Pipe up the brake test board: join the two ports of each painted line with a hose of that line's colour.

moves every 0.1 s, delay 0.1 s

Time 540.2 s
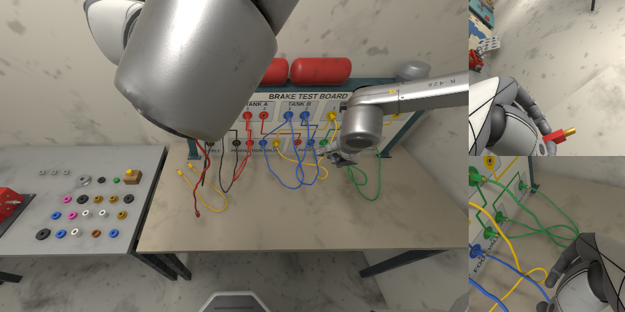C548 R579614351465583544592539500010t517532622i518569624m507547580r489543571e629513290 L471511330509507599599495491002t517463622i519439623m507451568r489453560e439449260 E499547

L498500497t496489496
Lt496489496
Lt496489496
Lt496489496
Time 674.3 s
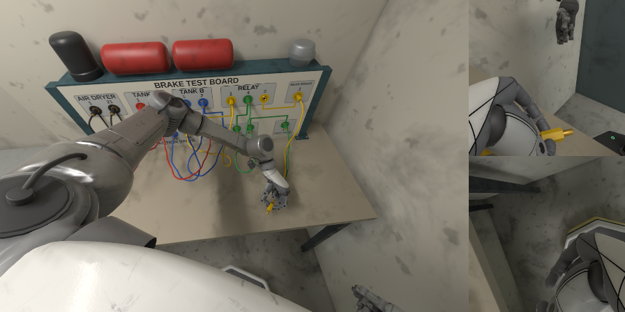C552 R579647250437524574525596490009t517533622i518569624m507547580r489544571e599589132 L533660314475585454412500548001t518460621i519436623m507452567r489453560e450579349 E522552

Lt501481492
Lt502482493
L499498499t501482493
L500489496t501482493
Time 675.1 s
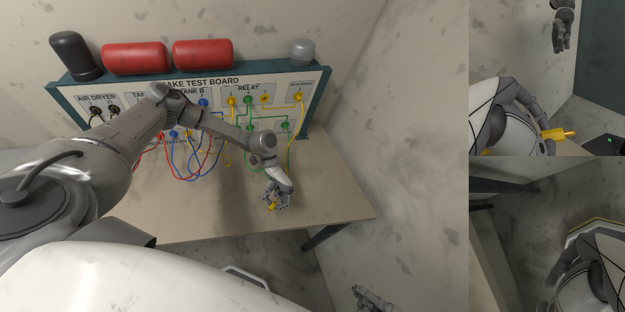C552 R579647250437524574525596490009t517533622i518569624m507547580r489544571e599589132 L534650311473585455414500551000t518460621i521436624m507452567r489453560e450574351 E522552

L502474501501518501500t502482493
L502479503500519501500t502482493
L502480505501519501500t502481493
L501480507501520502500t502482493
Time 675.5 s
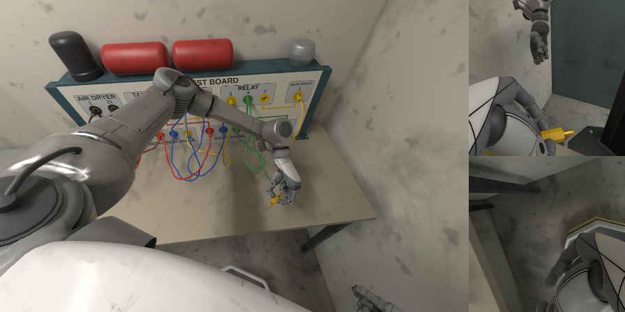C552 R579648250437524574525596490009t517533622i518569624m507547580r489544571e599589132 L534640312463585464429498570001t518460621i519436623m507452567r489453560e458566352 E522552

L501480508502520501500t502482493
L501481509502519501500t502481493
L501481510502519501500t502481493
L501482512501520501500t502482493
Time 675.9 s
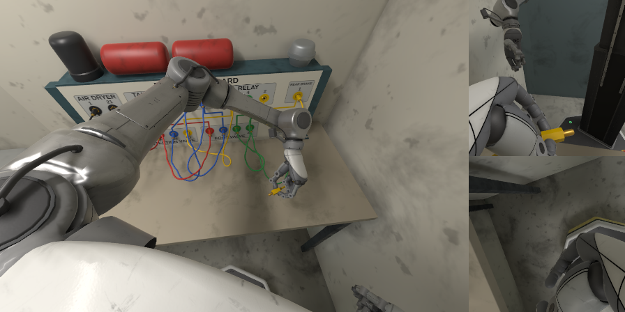C552 R579647250437524574525596490009t517533622i518569624m507547580r489544571e599589132 L535632317453586478451496587001t518460622i519436624m507452567r489453560e469559352 E522552

L500482514501520501500t502481493
L500483515502519501500t502481493
L500483515502519500500t502481493
L500484516502520500500t502481492
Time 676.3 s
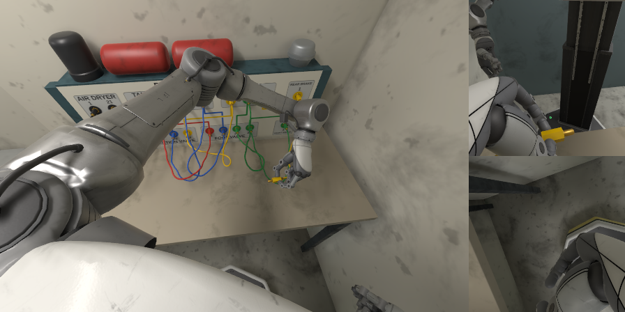C552 R579647250437524574525596490009t517533622i518569624m507547580r489544571e599589132 L535625323449586493477494597001t518460622i519436624m507452567r489453560e479554350 E522552

L499485517502520500500t502481492
L499485519502520500500t502481493
L499486520502519500500t502482493
L499486521502519500500t502482493
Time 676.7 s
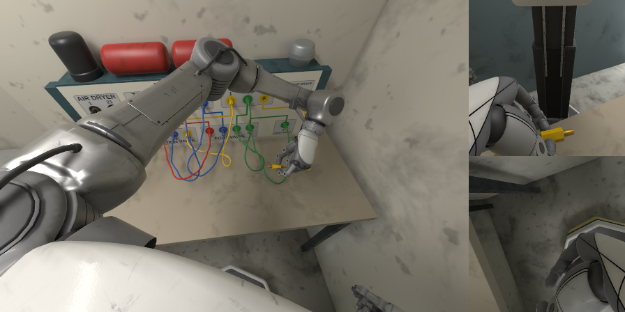C552 R579647250437524574525596490009t517533622i518569624m507547580r489544571e599589132 L536619332450586510505492600001t518460622i519436624m507452567r489453560e486548347 E522552

L498487521502520500500t503481493
L498488522502520500500t503481493
L498489523502520499500t503481493
L498489524502520499500t503481493e510484494
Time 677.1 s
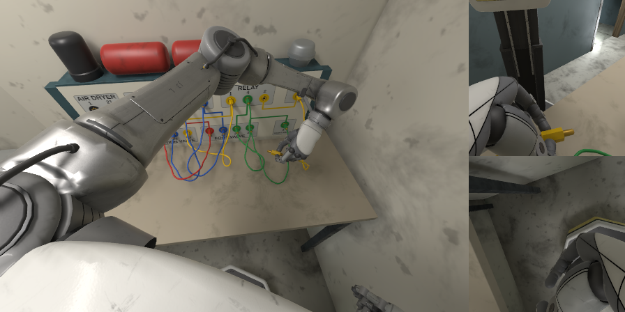C552 R579647250437524574525596490009t517533622i518569624m507547580r489544571e599589132 L536614342455586525532490594001t518460622i519436624m507452567r489453560e492542345 E522552

L497490524502519499500t503481493e510478493
L497490525502519499500t503481493e508477493
L497491525502519499500t503481492
L497492526502520499500
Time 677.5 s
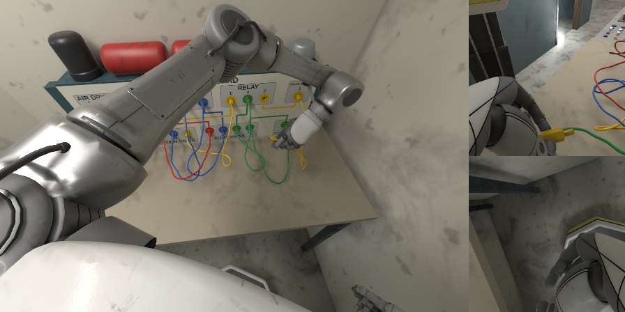C552 R579647250437524574525596490009t517533622i518569624m507547580r489544571e599589132 L536610353465586538556487582001t518460622i519436624m507452567r489453560e495534342 E522552

L496493526502520499500
L496493526502520498500
L496494526501519498500
L496496527501519498500
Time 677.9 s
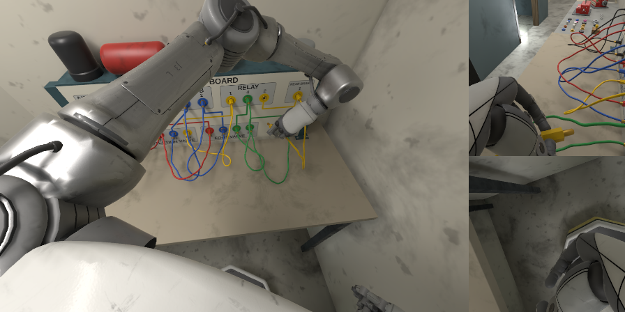C552 R579647250437524574525596490009t517533622i518569624m507547580r489544571e599589132 L536607366481586548578484560001t518460622i519436624m507452567r489453560e494527342 E522552

L496496527501519499500
L495497527501520499500
L495498527501520498500
L495499527501519498500
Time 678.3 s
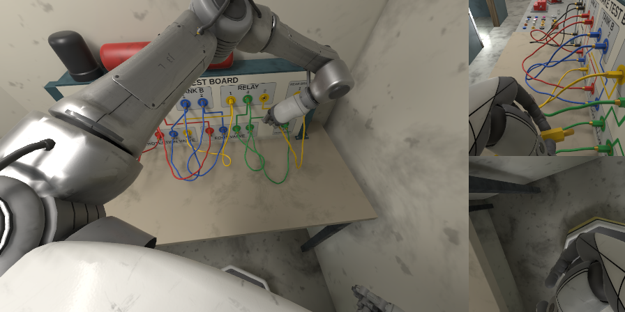C552 R579647250437524574525596490009t517533622i518569624m507547580r489544571e599589132 L536607376494585552591483539001t518460622i519436624m507452567r489453560e491524343 E522552

L495499528501518498500
L494502536500514498500
L494505542500509499500
L495506538
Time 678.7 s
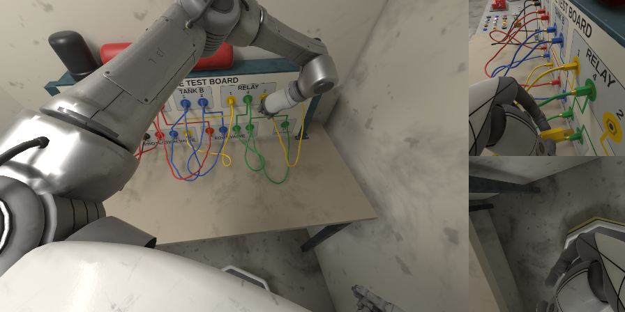C552 R579647250437524574525596490009t517533622i518569624m507547580r489544571e599589132 L535607390508585551596480517001t518460622i519436624m507452567r489453560e486522345 E522552

L496506528
L497503514
hold
hold
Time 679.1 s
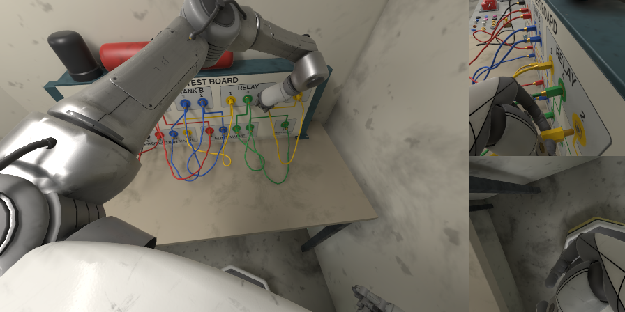C552 R579647250437524574525596490009t517533622i518569624m507547580r489544571e599589132 L534610400509585551597481516001t518460622i519436624m507452567r489453560e486527346 E522552

L498499499
hold
hold
hold
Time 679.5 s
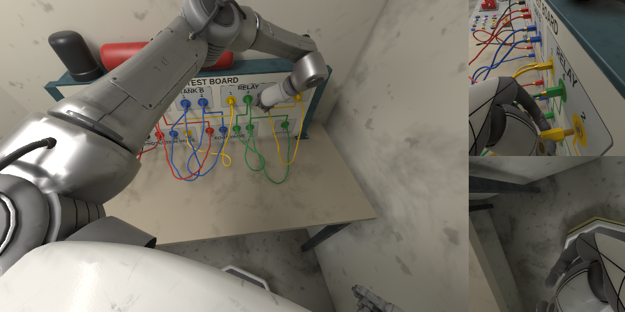C552 R579647250437524574525596490009t517533622i518569624m507547580r489544571e599589132 L534610400509585552597480516001t518460622i519436624m507452567r489453560e486527346 E522552

hold
hold
hold
hold
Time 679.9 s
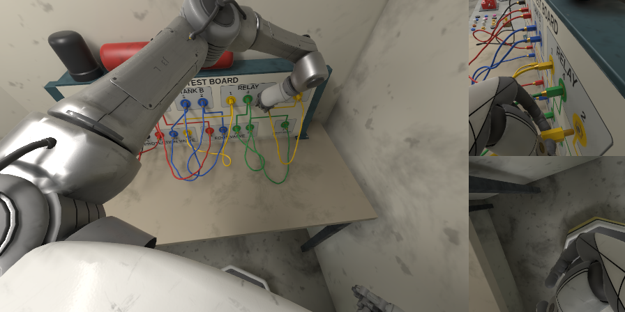C552 R579647250437524574525596490009t517533622i518569624m507547580r489544571e599589132 L534610400509585552597480516001t518460622i519436624m507452567r489453560e486527346 E522552

hold
hold
L499498502
L498498504
L498499504
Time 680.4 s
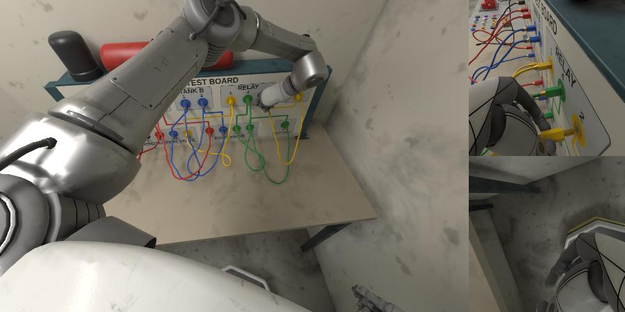C552 R579647250437524574525596490009t517533622i518569624m507547580r489544571e599589132 L534609401509585552597480516001t518460622i519436624m507452567r489453560e486527346 E522552

L498499504
L498499503
L498499503
L498499503
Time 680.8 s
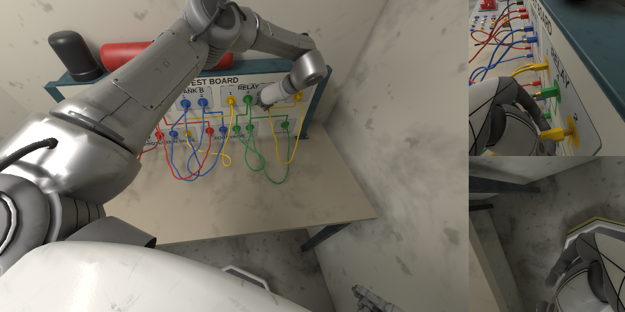C552 R579647250437524574525596490009t517533622i518569624m507547580r489544571e599589132 L534609403509585552597480516000t518460621i519436624m507452567r489453560e486528346 E522552

L498499504
hold
L498499503
Lt503482493i504521487
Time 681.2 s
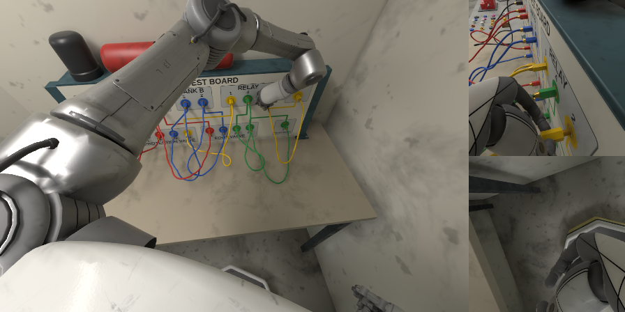C552 R579647251437524574525596490009t517533622i518569624m507547580r489544571e599589132 L534609404509585552597480516000t518460621i519436624m507452567r489453560e487529346 E522552

hold
Lt504478491i505524484
L498499503t505470485i508531477
L498499504t505469484
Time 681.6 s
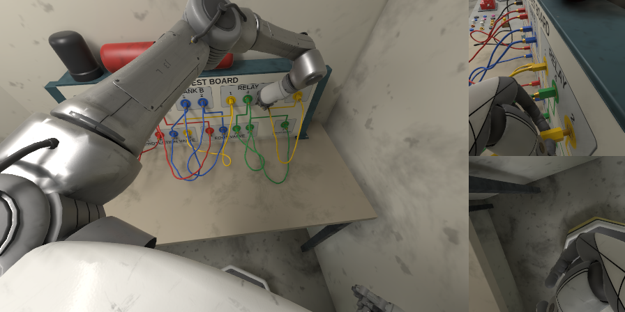C552 R579647251437524574525596490009t517533622i518569624m507547580r489544571e599589132 L534609404509585552597480516000t518460621i519436623m507452567r489453560e487529346 E522552

L497499508t505469484
L496500512t505469485i508532477
L495500516t505469485
L495499517t505469485
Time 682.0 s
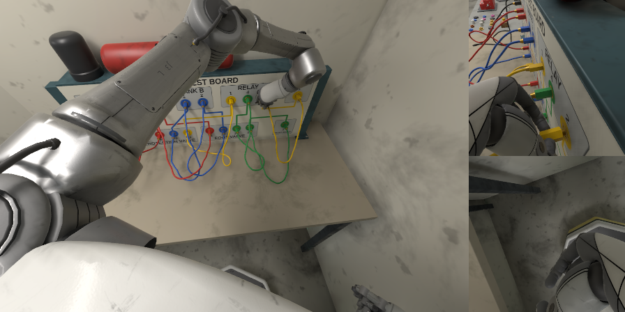C552 R579647251437524574525596490009t517533622i518569624m507547580r489544571e599589133 L534609406509585551597480516000t518460621i519436623m507452567r489453560e487530347 E522552

L495500516t504468483i507532478
Lt504469483
L495501509t504469483
L496500505t502476489i505526486
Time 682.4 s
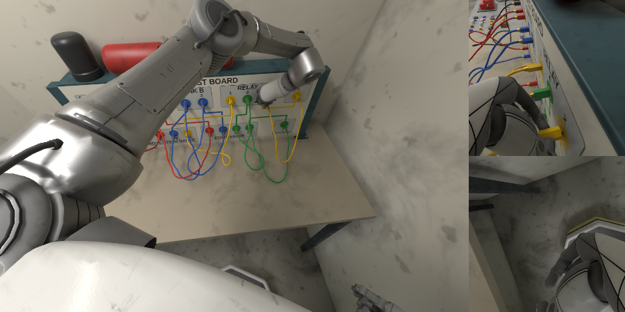C552 R578647252437524574525596490009t517533622i518569624m507547580r489544571e599589134 L534609407509585552597480516000t518459621i519435623m507452567r489453560e487531348 E522552

L496500504t501491497i502510496
Lt500500499i500500501
L496500505t500501500i500499500
Li500499500
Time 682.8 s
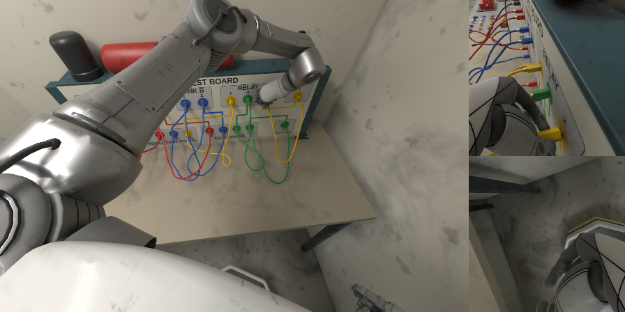C552 R579647251437524574525596490009t517533622i518569624m507547580r489544571e599589133 L533609407509585552597480516003t518461621i518433624m507452567r489453560e487530346 E522552

Li500499499
Lt500501500i500498500
Li500498500
hold
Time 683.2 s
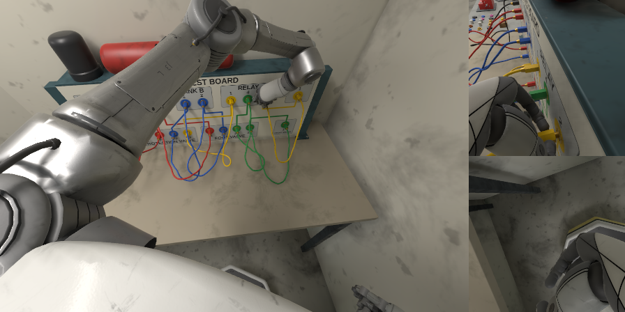C552 R579647250437524574525596490009t517533622i518569624m507547580r489544571e599589132 L533609407509585552597480516005t518462621i518432623m507452567r489453560e487530346 E522552

Li500501500
hold
hold
L499502490
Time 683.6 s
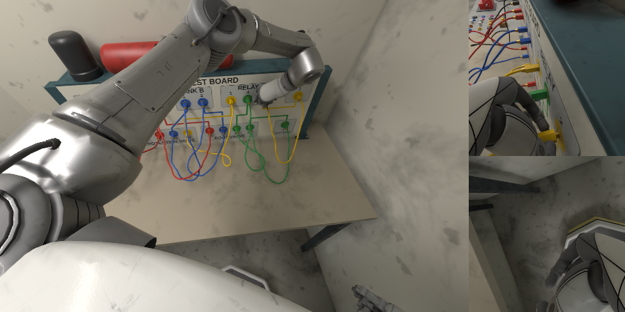C552 R579647250437524574525596490009t517533622i518569624m507547580r489544571e599589132 L533609407509585552597480516005t518463621i518432623m507452567r489453560e487530346 E522552

L499503482
L499502483
L499500489
hold
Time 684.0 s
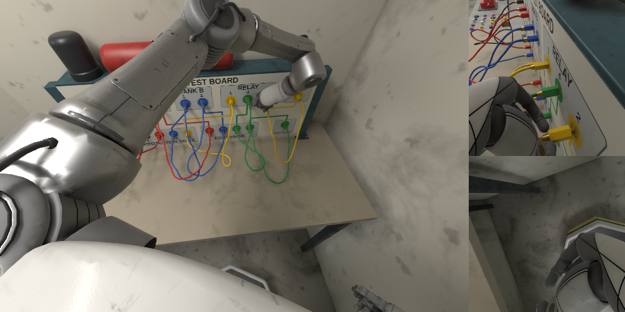C552 R579647250437524574525596490009t517533622i518569624m507547580r489544571e599589132 L533610401509585552597480516005t518463621i518432623m507452567r489453560e486528346 E522552

L499499498t500502500i500499500m500501504r500502504
Lt500501501i500501501m499501513r500504511
Lt500498501i500504500r500503510
Li500504500
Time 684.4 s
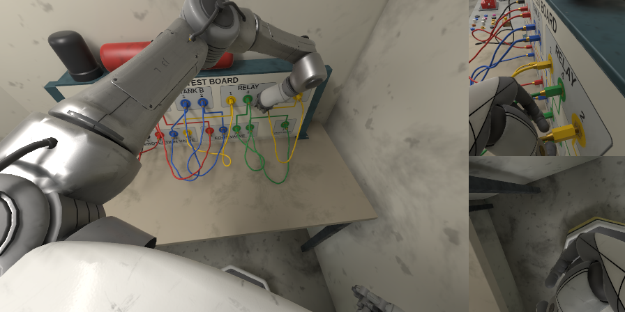C552 R579647250437524574525596490009t517533622i518569624m507547580r489544571e599589132 L534610401509585552597480516005t517464622i518432624m507453576r489457568e486528346 E522552

Lt500496500i500505500m500500502
Lt501496500i501505500
Lt501496500i501505500
Lt500501500i500503500
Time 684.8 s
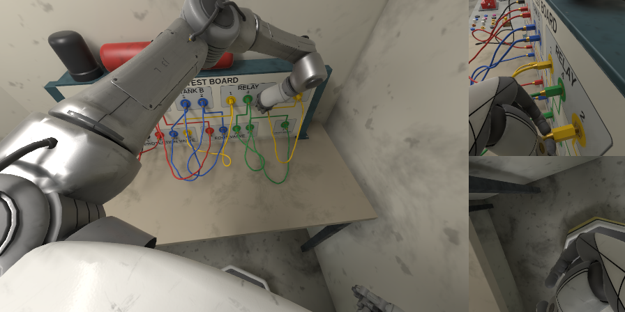C552 R579647250437524574525596490009t517533622i518569624m507547580r489544571e599589132 L534610401509585552597480516000t518460622i519438624m507453580r489457571e486528346 E522552

Lt501487495i502513493m500500498r500500499
Lt503474487i505525483m500500496r500500497
Lt505464479i508531475
Lt505465480i507530477m500500497r500500497
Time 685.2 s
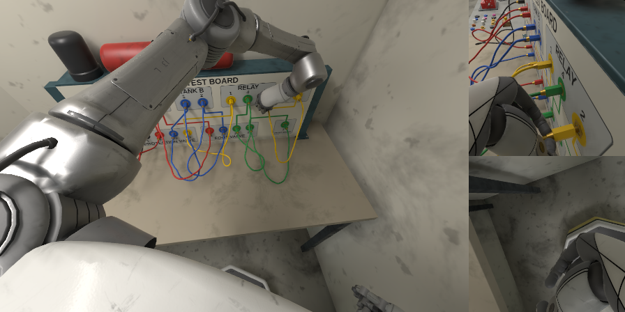C552 R579647250437524574525596490009t517533622i518569624m507547580r489544571e599589132 L534610400509585552597480515000t518459622i519440623m507453577r489457569e486528346 E522552

Lt505466480m500500497r500500497
L497499501t505466480m500500497r500500497
Lt505466480m500500497r500499497
Lt505466480m500500497r500499497
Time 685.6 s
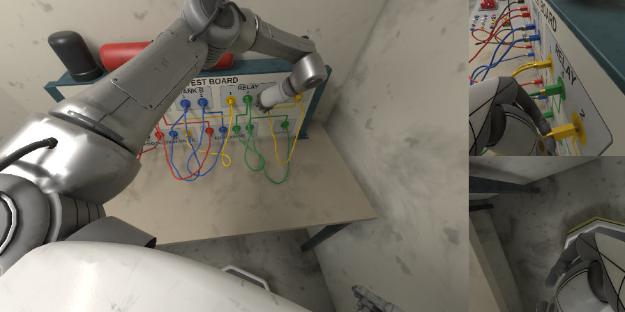C552 R579647250437524574525596490009t517533622i518569624m507547580r489544571e599589132 L534611401509585552597480515000t518458622i519440623m507453573r489456565e486528346 E522552

Lt505466480m500500497r500499497
Lt505466480m500500497r500499497
Lt505466480m500499497
Lt505466480r500499499
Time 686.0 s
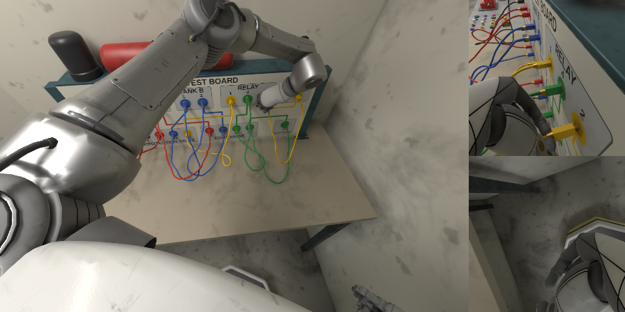C552 R578647250437524574525596490009t517533622i518569624m507547580r489544571e599589132 L534611401509585551597480515000t518458622i519440623m507453569r489455561e486528346 E522552

Lt505466480m500499499r500498499
Lt505466480
Lt505466480
Lt505466480
Lt505466480
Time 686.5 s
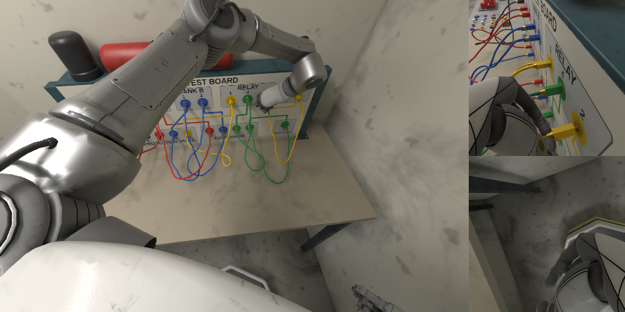C552 R578647250437524574525596490009t517533622i518569624m507547580r489544571e599589132 L534611401509585551597480515000t518458622i519440623m507452568r489453560e486528346 E522552

L498500500t505466480
Lt505466480
L498500505t505466480
L497499511t505466480
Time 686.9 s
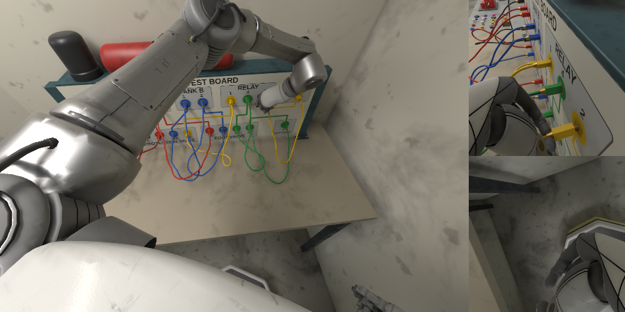C552 R579647250437524574525596490009t517533622i518569624m507547580r489544571e599589132 L534611401509585552597480515000t518458622i519440623m507452568r489453560e486528346 E522552

L495499517t505466480
L494499521t504467481
L494500520t504467481
Lt504467482i507530479
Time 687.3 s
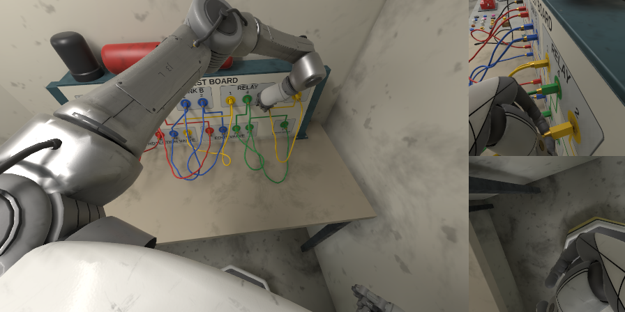C552 R578647252437524574525596490009t517533622i518569624m507547580r489544571e599589134 L534611405509585551597481516000t518457621i519440622m507452568r489453560e487531348 E522552

Lt504468482
Lt504468482
Lt504468482
Lt504468482
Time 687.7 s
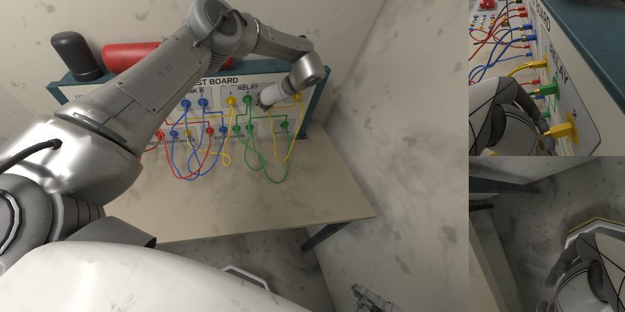C552 R578647252437524574525596490009t517533622i518569624m507547580r489544571e599589134 L534611405509585552597480515000t518457621i519439621m507452568r489453560e487531348 E522552

Lt504468482
Lt504468482
Lt504468482
Lt504468482
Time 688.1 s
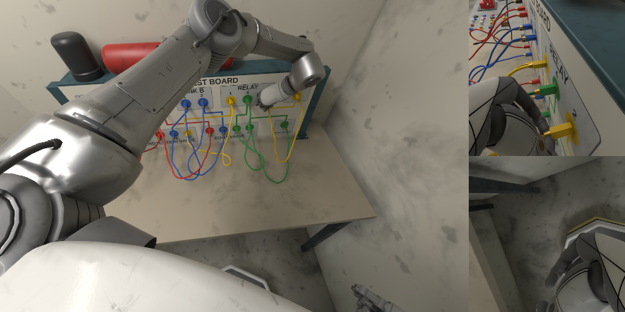C552 R578647252437524574525596490009t517533622i518569624m507547580r489544571e599589134 L534611405509585552597480515000t518457621i519439621m507452568r489453560e487531348 E522552

Lt504468482
Lt504468482
L495500514t504468482
L495500508t504468482
L496500502t504468483i507530480
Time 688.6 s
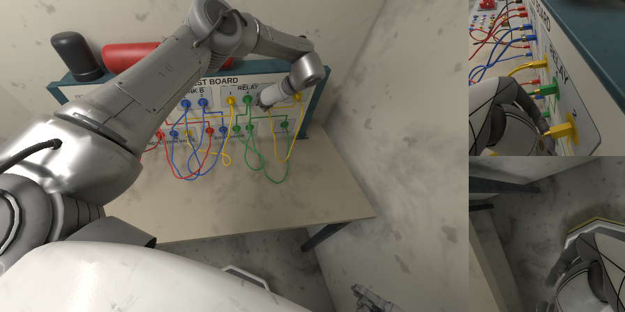C552 R578647252437524574525596490009t517533622i518569624m507547580r489544571e599589134 L534611405509585552597480515000t518457621i519440621m507452568r489453560e487531348 E522552

L497500501t503476489i505523487m500500503r500502502
Lt500494497i501507497m500502507r500501505
Lt499506501i499495502m500499508r500503508
Lt499508501i499493502m500500507r500501506
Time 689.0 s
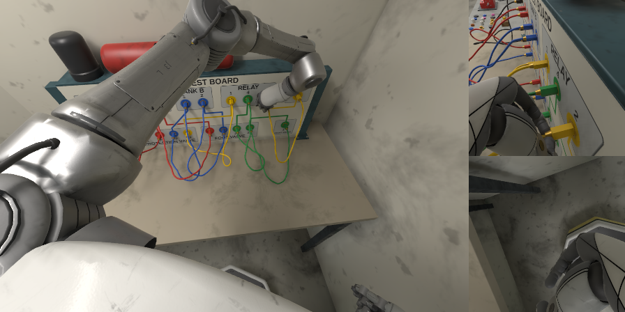C552 R579647251437524574525596490009t517533622i518569624m507547580r489544571e599589133 L534611403509585552597480515000t518458621i519440622m507453571r489454562e487530346 E522552

Lt499508502i499493502m500500505r500501505
Lt499506501i499495501m500501504r500501504
Lt500501500i500499500
Lt500499500i500501500
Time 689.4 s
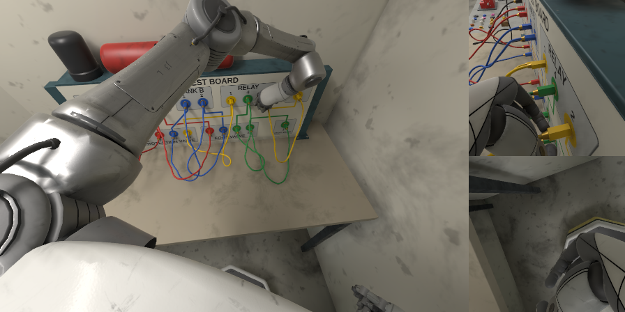C552 R579647250437524574525596490009t517533622i518569624m507547580r489544571e599589132 L534611403509585552597480516008t517467622i518432624m507453579r489456570e487530346 E522552

Lt500498500
hold
hold
hold
hold
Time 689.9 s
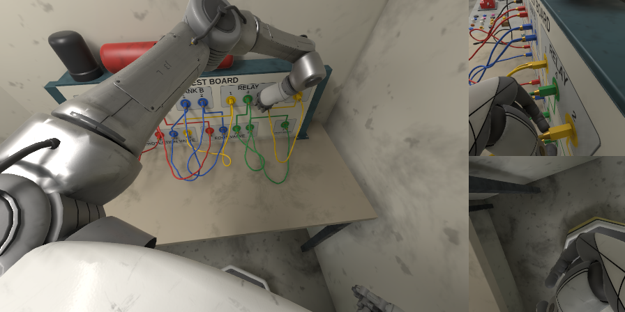C552 R579647250437524574525596490009t517533622i518569624m507547580r489544571e599589132 L534611403509585552597480516007t517466622i518433624m507453580r489457572e487530346 E522552

L498499499
L498495495
L497487489
L498482477
L500483462
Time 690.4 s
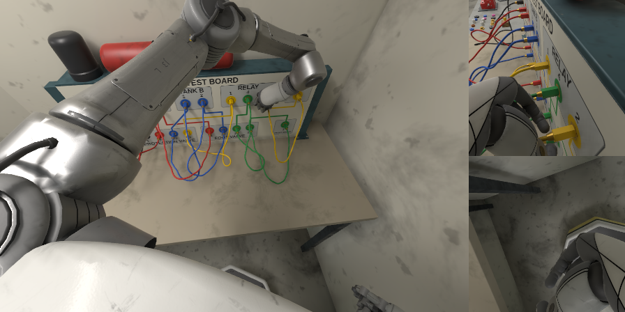C552 R579647250437524574525596490009t517533622i518569624m507547580r489544571e599589132 L533609401509585552597480516007t517466622i518433624m507453580r489457572e485527346 E522552

L501488452500502500500
L501492447499504500500
L499495447499505500500
L496499447499506500500
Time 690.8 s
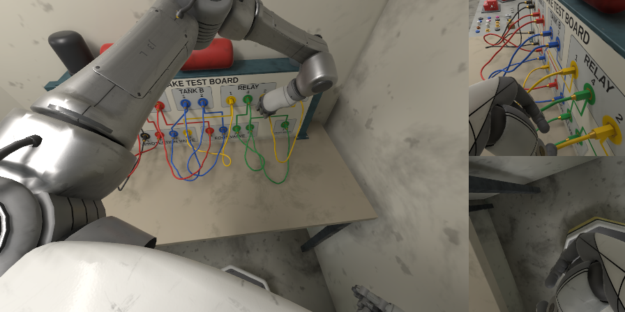C552 R579647250437524574525596490009t517533622i518569624m507547580r489544571e599589132 L534604381511585552597480512007t517466622i518433624m507453580r489457572e482516345 E522552

L494502446498506500500t500503500i500497500
L491504446498506500500t499507500i499494500
L489507448498507500500t499510500i499491500
L487511449498507500500t498511500i498490500
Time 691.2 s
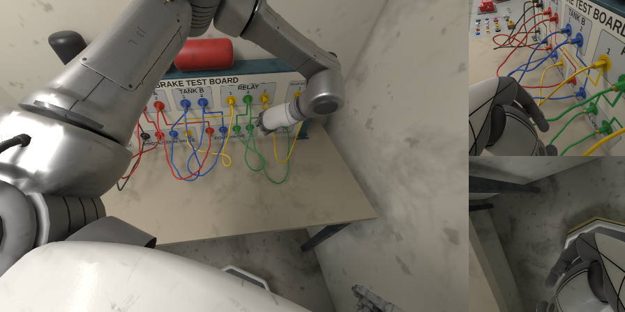C552 R579647250437524574525596490009t517533622i518569624m507547580r489544571e599589132 L532604362516585550598479504011t517469622i518430624m507453580r489457572e481512344 E522552

L485515450498507501500t498510501i499490501
L482517452498508501500
L480520454498509500500i500497500
L478522456498509500500
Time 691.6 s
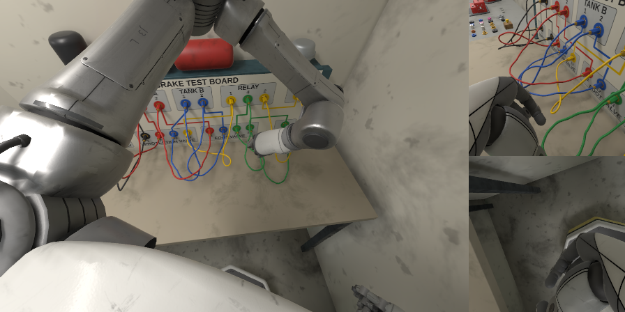C552 R579647251437524574525596490009t517533622i518569624m507547580r489544571e599589132 L526610342521586547598480493030t514481623i516417625m507453580r489457572e483512343 E522552

L475525458498509501500
L474527461498510501500
L472529464498512501500e517521498
L471531468498513500500e518523497
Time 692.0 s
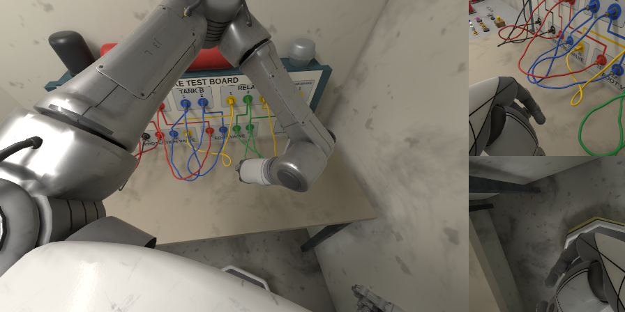C552 R579647251437524574525596490009t517533622i518569624m507547580r489544571e599589132 L517620324527587542596480480031t514482623i517417624m507453580r489457572e488519343 E522552

L475526475498513500500
L482517484498510501500
L490508492498506501500
L496503496499503501500
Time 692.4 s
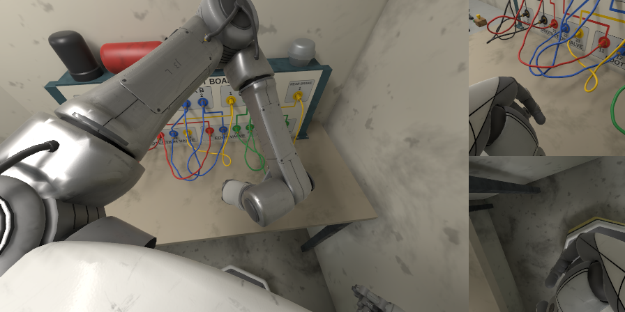C552 R579647251437524574525596490009t517533622i518569624m507547580r489544571e599589132 L507631314533588534591480463031t514482623i517417624m507453580r489457572e494527342 E522552

hold
hold
L499499500
hold
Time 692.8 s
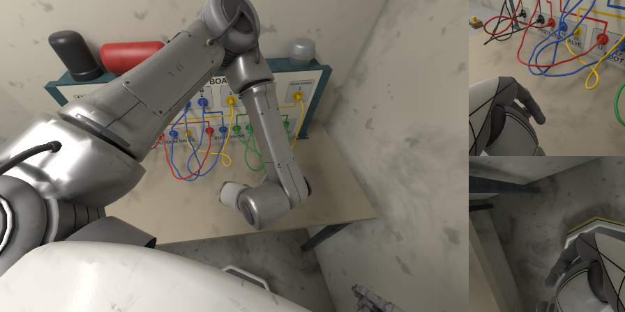C552 R579647251437524574525596490009t517533622i518569624m507547580r489544571e599589132 L507632313533588533590480462031t514482623i517417624m507453580r489457572e495528342 E522552

hold
L498500501
hold
hold
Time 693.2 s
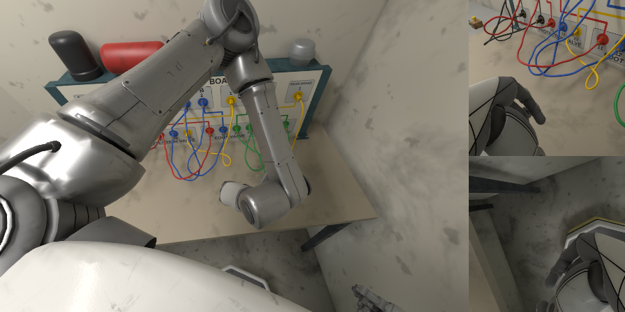C552 R579647251437524574525596490009t517533622i518569624m507547580r489544571e599589132 L507632314533588533590480462031t514482623i517417624m507453580r489457572e494528342 E522552

hold
L497493508
L494485519
L486477531
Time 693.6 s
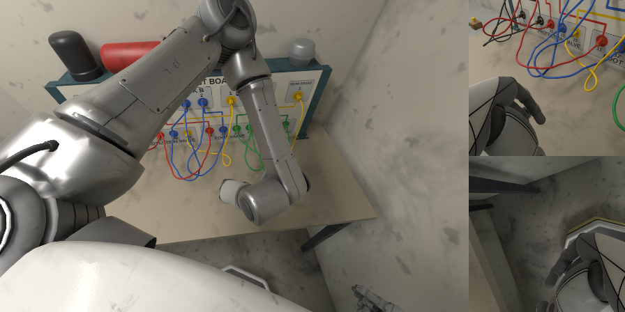C552 R579647251437524574525596490009t517533622i518569624m507547580r489544571e599589132 L506629317533588533590480462031t514482623i517417624m507453580r489457572e490524344 E522552

L479473537499500498500
L476477532496499493500
L476484523492499487500
L475490516491499484500e416481505
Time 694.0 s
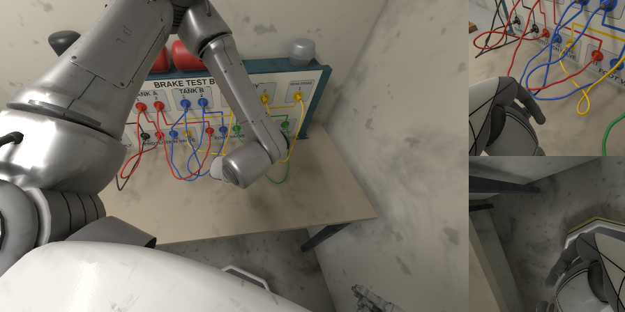C552 R579647251437524574525596490009t517533622i518569624m507547580r489544571e599589132 L498620330541587528588469464031t514482623i517417624m507453580r489457572e463511348 E522552

L474492512490499483500e413486497
L474494509491499482500e411492490
L473496507491499482500e410498483
L472498504491499482500
